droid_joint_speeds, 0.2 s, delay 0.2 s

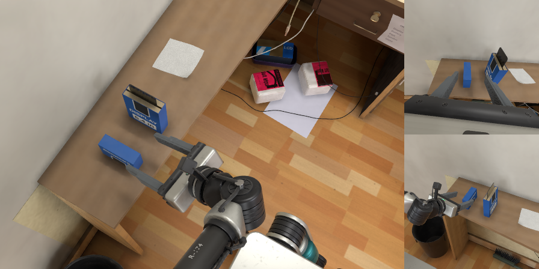R joints -37 89 -61 130 -12 -79 -108, 547 -159 770, 83 -10 -55, -13 -99 -1, 80. Torso joints 145. Camera 323 47 1625, 16 -33 -93, -87 -50 3

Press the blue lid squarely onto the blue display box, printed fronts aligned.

[0.01, 0.02, 0.01, -0.04, -0.03, 0.00, -0.01, 0.37, 0.000]
